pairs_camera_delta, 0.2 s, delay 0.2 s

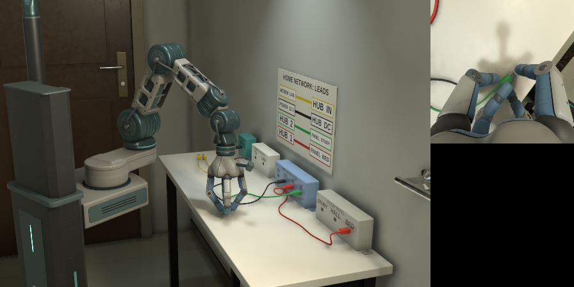R 34 192 1646, 1 99 14, -100 2 -4, 18, tips 0 -20 158, 47 0 157, 0 16 157, 12 0 137. Base. Camera 666, 0 -96 -28

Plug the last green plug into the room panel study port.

position x=+8 y=-2 z=+0 grip=-1 thumb thumb_x=+0 thumb_y=+0 thumb_z=+1 index index_x=+0 index_y=+0 index_z=+0 middle middle_x=+0 middle_y=+0 middle_z=+0 ring ring_x=+0 ring_y=+0 ring_z=+0 | base forward=+0 left=+0 turn_left=+0.0
